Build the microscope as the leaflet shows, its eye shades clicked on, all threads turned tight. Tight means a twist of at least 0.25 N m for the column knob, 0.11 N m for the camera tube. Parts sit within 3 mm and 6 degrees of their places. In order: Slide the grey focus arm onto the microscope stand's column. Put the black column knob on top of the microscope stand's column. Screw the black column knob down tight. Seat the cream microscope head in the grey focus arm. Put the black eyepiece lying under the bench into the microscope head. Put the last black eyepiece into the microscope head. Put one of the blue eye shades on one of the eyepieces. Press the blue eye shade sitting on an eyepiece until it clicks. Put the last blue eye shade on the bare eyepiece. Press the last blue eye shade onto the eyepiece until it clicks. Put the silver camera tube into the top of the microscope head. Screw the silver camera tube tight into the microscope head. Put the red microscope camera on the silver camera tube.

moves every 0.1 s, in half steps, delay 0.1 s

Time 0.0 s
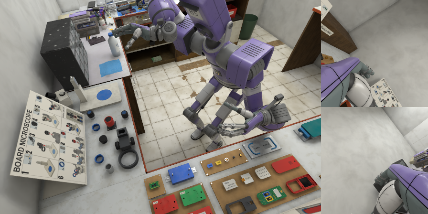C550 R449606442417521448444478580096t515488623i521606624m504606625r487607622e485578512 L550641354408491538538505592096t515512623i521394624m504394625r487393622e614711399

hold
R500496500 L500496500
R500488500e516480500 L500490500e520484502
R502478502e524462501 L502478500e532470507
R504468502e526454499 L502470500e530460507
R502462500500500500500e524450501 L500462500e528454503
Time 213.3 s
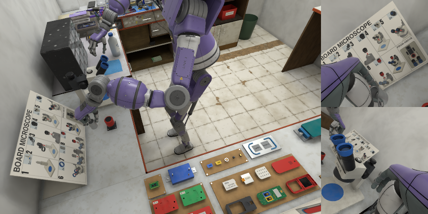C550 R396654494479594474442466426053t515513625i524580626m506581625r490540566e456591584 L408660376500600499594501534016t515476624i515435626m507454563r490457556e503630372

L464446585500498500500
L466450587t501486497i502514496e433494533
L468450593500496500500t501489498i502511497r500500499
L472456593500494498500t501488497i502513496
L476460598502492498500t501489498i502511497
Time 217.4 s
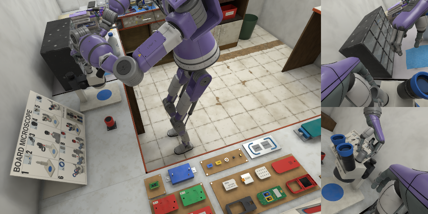C550 R396654494479594474442466426053t515513625i524580626m506581625r490540566e456591584 L391645451500600497578498437017t516477624i515436625m507455563r490457555e463609388

hold
hold
L500500500
hold
hold
hold
L500500500
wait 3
L498502500t500486497i502511497
L498502500500498500500t500494499i501505499
L498502500502500500500t500501500i500499500
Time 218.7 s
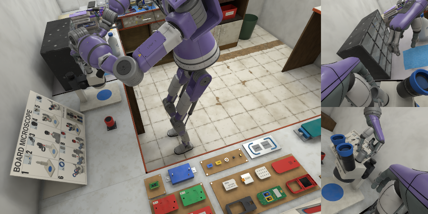C550 R396654494479594473442466426053t515513625i524580626m506581625r490540566e456591584 L391645451501600498577498437017t516477624i515436625m507455563r490457555e463609388

L500502500504508500500t500501500i500499500
L500502498502536500500t500501500i500498500
L498502494502560502500t500502500i500498500
L492500478510546508500t500504500i500495500m500500501r500500501
L489500460518518512500t499509500i500486500m500501505r500502505
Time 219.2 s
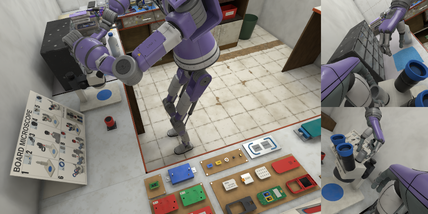C550 R395654494479594473442466426053t515513625i524580626m506581625r490540566e456591584 L390645449498600503554503416022t516481624i515432625m507455563r490457555e463609387

L491502452520502512500t499513500i500482500m500501506r500501505
L495504456520500512500t499509500m500500506r500501505
L503506460520500512500t500504500i500494500m500500506r500501505
L509506466520500512500m499501505r500501505
L506504478512500508500t500499500i500501500r500501504
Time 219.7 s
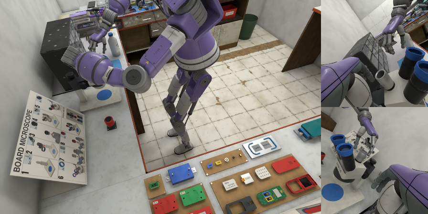C550 R395654494479594473442466426053t515513625i524580626m506581625r490540566e456591584 L390646439486597521551525418041t515491625i515415626m507456572r490459564e473616380

hold
L500500500m500500501
hold
hold
hold
L510500508502500500500
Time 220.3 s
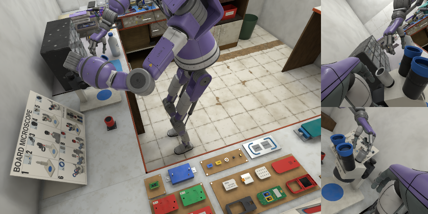C550 R396654494479594473442466426053t515513625i524580626m506581625r490540566e456591584 L390646438485596523551527418040t515491625i515416625m506456574r490460566e475616379

L520500516
L513500524
L503500530500500498500
L509500534
L519502532
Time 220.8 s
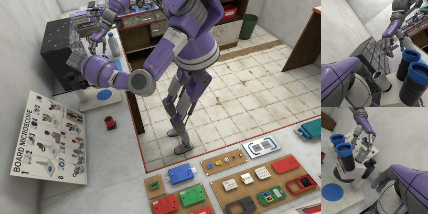C550 R395654494479594474442466426053t515513625i524580626m506581625r490540566e456591584 L392646443485596523552528419040t515491625i514416625m506456574r490460566e475618380

L530502523i502500500
L534502511i502502500
L532500495
L528500483i501504500
L519500474
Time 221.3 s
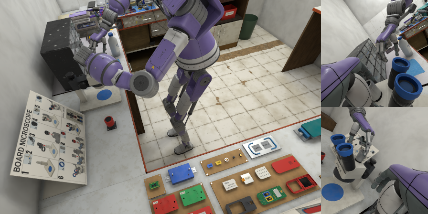C550 R396654494479594473442466426053t515513625i524580626m506581625r490540566e456591584 L400646446485596523551527419041t515491625i516414625m506456574r490460566e480619376

L507500468i500504500
L495502468i499502500
L483502470i498501500
L470502477
L462502491i497498500e476488511
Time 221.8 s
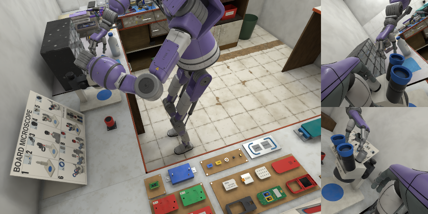C550 R396654494479594473442466426053t515513625i524580626m506581625r490540566e456591584 L400646438486596524551528419038t515491625i517419625m506456574r490460566e481618374

L464500505i497496500
L470500519i498494500
L481500532i499492500
L491502536i500492500
L507502536i501493500
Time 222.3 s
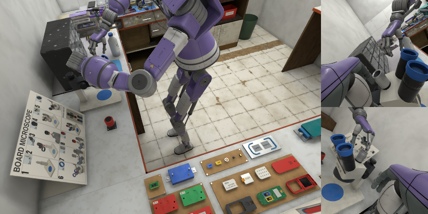C550 R395654494479594474442466426053t515513625i524580626m506581625r490540566e456591584 L392646441486596523552528419039t515490625i513418625m506456574r490460566e475617379

L519500534
L529500525i502499500
L534500511i502502500
L532500495i502503500
L526500485i501505500
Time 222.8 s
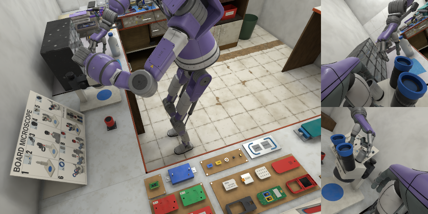C550 R396654494479594473442466426053t515513625i524580626m506581625r490540566e456591584 L398646447485596523551527419042t515491625i515411625m506456574r490460566e478619377

L519502474
L509502468i500506501
L493500466i499505501
L481500468i499505500
L468500477
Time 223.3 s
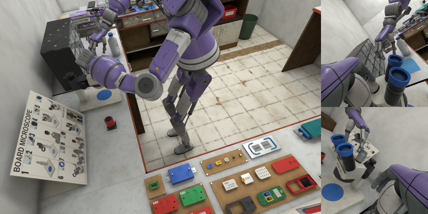C550 R396654494479594473442466426053t515513625i524580626m506581625r490540566e456591584 L401646440486596524551528418039t515491625i517418626m506456574r490460566e482618374

L464500491i498499500
L466500505i499496500
L472500517i499494500
L481500530i499493500
L491500538i500492500
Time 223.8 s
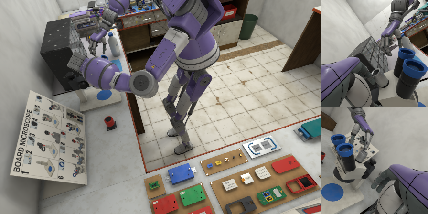C550 R396654494479594474442466426053t515513625i524580626m506581625r490540566e456591584 L393646439486596524552528419037t515490625i515421626m506456574r490460566e476617378

L505500538i500492500
L519500534
L530500523i502498500
L534500509i502501500
L532500495i501502500
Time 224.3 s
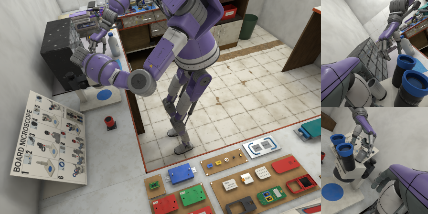C550 R396654494479594473442466426053t515513625i524580626m506581625r490540566e456591584 L396646447486596523551527419042t515491625i515411625m506456574r490460566e477619378

L526502485i501504500
L519502476i500504500e520494476
L507500468i500505500
L493498466i499505500
L481500470
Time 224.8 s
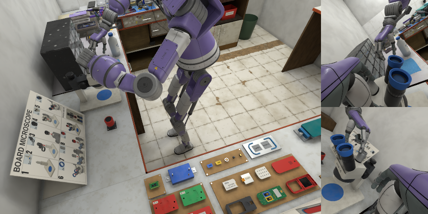C550 R396654494479594473442466426053t515513625i524580626m506581625r490540566e456591584 L402647441486596523551527418041t515491625i517414625m506456574r490460566e482618374

L468500477
L462502489i497499499
L464500505i497497499
L470500517i497494500
L474500511i498492500
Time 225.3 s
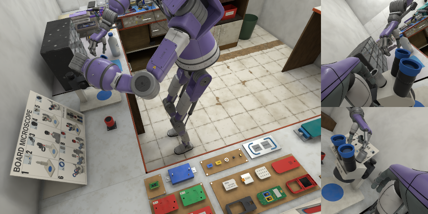C550 R396654494479594474442466426053t515513625i524580626m506581625r490540566e456591584 L394647438486596524551528419036t515491625i514423625m506456574r490460566e477617377

L478500500i500491500
L486500496i501495500
Li502500501
hold
L500500500
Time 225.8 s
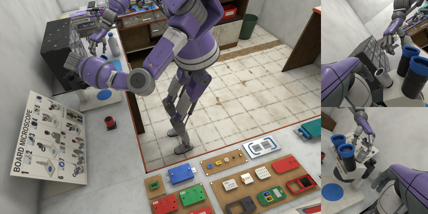C550 R396654494479594473442466426053t515513625i524580626m506581625r490540566e456591584 L390647438486596523551527419040t515491625i515415626m506456574r490460566e475616379

L502500500i500501500
L508498504
L514498512500500502500
L508500522
L501500530
L507500534
